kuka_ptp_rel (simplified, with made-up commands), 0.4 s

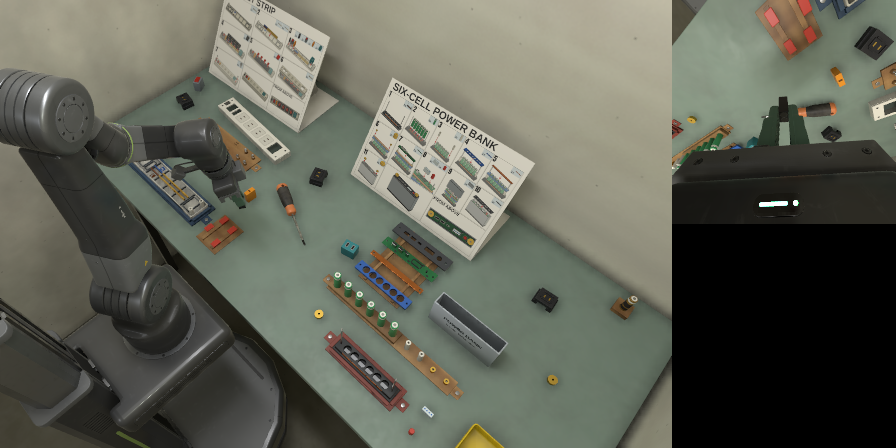R joints -30 14 121 -16 41 -107, 376 68 984, 17 -11 -98, 51 86 -1, 11. Torso joints 471. Base. Camera 36 -580 1944, 39 38 -84, 70 -72 1

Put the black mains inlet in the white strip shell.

PTP_REL {A1 -15.55, A2 3.96, A3 -4.47, A4 -0.48, A5 2.36, A6 8.80}
GRIP(0.0)
